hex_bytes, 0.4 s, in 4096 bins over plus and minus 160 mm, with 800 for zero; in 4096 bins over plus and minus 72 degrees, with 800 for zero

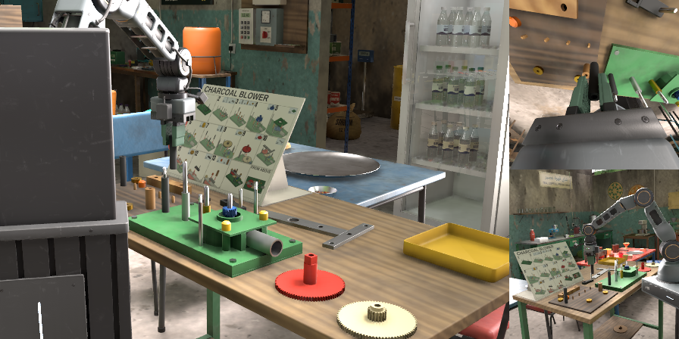R -193 300 1501, -1 100 0, 89 0 -45, 17. Base. Camera 474, 0 24 97, 100 -1 0

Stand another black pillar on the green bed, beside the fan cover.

659C516FE7FC7FE800DFF800800800
